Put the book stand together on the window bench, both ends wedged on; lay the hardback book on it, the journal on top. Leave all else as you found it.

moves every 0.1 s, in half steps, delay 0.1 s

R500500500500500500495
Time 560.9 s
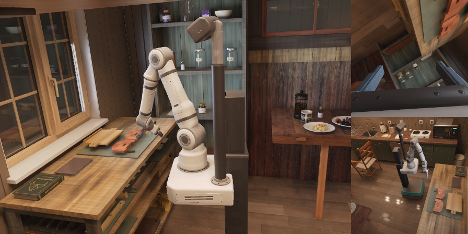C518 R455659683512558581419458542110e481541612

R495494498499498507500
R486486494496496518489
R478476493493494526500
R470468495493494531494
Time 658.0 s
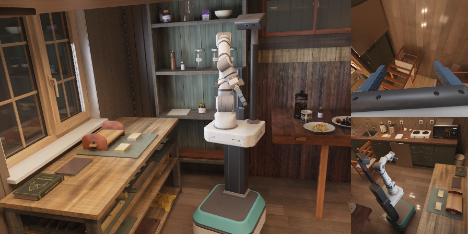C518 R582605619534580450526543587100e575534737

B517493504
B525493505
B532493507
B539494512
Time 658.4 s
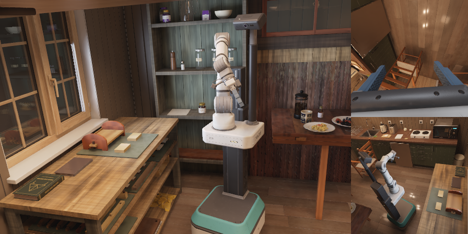C518 R574605611533580450528543586100e569534729

B544495515
B549496516
B552497515
B555497515
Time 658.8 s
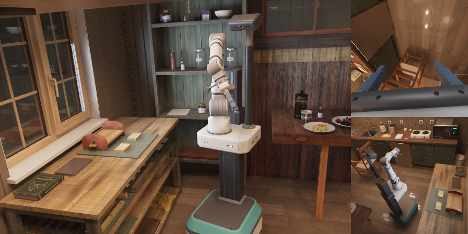C518 R563606593533580450528542586100e559534712

B556498515
B556499514
B554499514
B551500514
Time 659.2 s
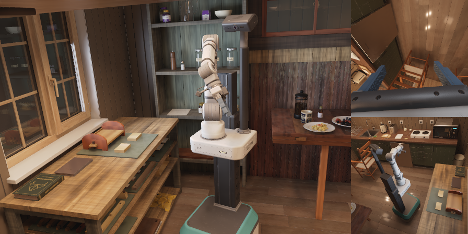C518 R552606576533580450528542586100e549534696

B548500513
B543500513
B537501513
B530501513
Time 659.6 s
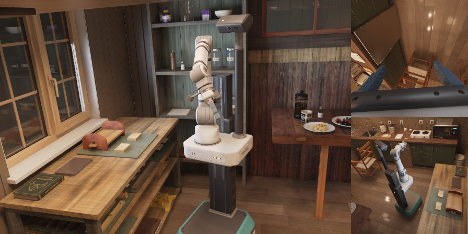C518 R542606559533580450528542586100e539534679

B523501513
B515501512
B508502510
B503502505
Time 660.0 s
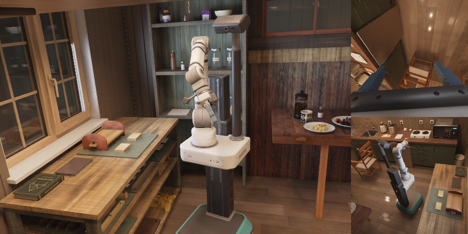C518 R538606551534580450527542586100e533534670

B502502498
B503502488
B505502475
B507502461
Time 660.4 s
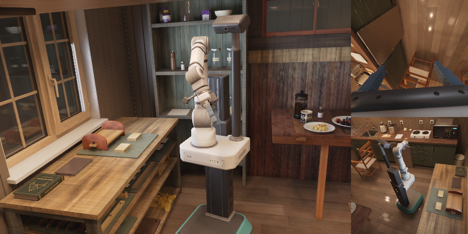C518 R537606551533580450528542586100e532534669

R497500499 B508502448
B510502438
B511502428
B513501419
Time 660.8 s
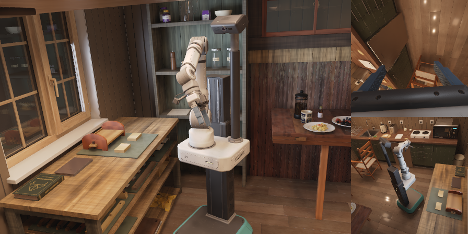C518 R520606548527580446538542582100e529534666

R498500501 B514501411
R497500499500502500500 B515501402
R500500500 B516500394
B518499386
